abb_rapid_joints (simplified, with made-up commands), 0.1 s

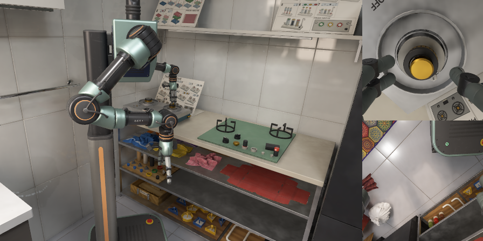R joints -52 19 135 12 -81 -77, 152 -275 868, 0 0 -100, 0 100 0, 126, tips 0 -75 146, 12 74 147, -12 74 147. L joints -4 61 77 62 -80 -102, 386 605 922, 0 0 -100, 0 100 0, 64, tips 0 41 146, 12 -40 146, -12 -40 147. Torso joints 837. Base. Camera -57 -1201 1446, 26 90 -34, 96 -26 5
T_ROB_R: MoveAbsJ [-52.0,18.9,135.1,11.5,-81.5,-76.5], v10, fine, tool0;
T_ROB_R: g_MoveTo 126.1;
T_ROB_R: Set_thumb [0.0,-74.9,145.6];
T_ROB_R: Set_index [11.5,73.7,146.7];
T_ROB_R: Set_middle [-11.5,73.7,146.7];
T_ROB_L: MoveAbsJ [-4.1,60.7,77.0,62.2,-79.6,-101.8], v10, fine, tool0;
T_ROB_L: g_MoveTo 63.9;
T_ROB_L: Set_thumb [0.0,40.9,145.5];
T_ROB_L: Set_index [11.5,-39.9,146.5];
T_ROB_L: Set_middle [-11.5,-40.3,146.7];
Set_torso [837.0];
Set_base [0.0,0.0,0.0];

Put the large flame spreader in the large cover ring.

T_ROB_R: Set_index [11.5,73.6,146.8];
T_ROB_R: Set_middle [-11.5,73.6,146.8];
T_ROB_L: MoveAbsJ [-5.6,63.9,79.4,65.4,-79.8,-100.0], v150, fine, tool0;
T_ROB_L: g_MoveTo 64.3;
T_ROB_L: Set_thumb [0.0,40.3,145.4];
T_ROB_L: Set_index [11.5,-40.3,146.5];
T_ROB_L: Set_middle [-11.5,-40.2,146.7];
Set_base [-0.1,0.0,0.0];
